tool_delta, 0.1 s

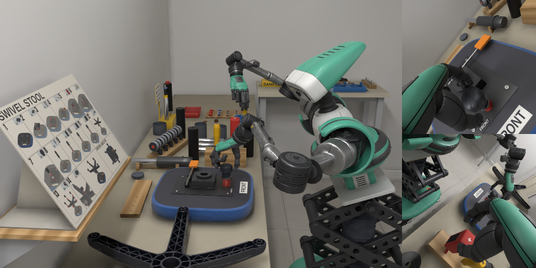R 178 498 1852, 1 100 2, 16 2 -99, 41, tips 15 19 125, 24 74 125, 6 75 126, -10 40 66, -22 39 60. L 84 632 1479, -2 100 3, 87 3 -49, 57, tips 16 -11 124, 24 -83 125, 6 -83 125, -10 -40 66, -21 -39 60. Base. Camera 777, -1 32 95, 100 2 0

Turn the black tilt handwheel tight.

R500500500500500500499t500500500i500500500r500501500l500500500 L500500500500500501494t499496500i500504500m500504500r500500500l501500499 B500500500
